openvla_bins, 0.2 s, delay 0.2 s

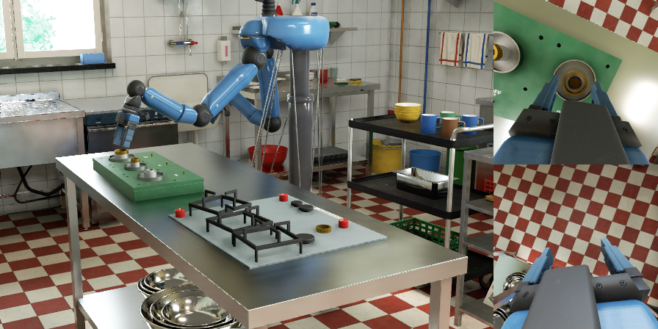R -216 -228 3711, -47 74 48, 53 -20 83, 94. L -500 -85 2737, -26 96 0, -63 -17 76, 65. Base. Camera 650, -1 -97 -23

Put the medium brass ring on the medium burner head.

128 128 128 128 128 128 255 128 128 128 128 128 128 177 124 133 128
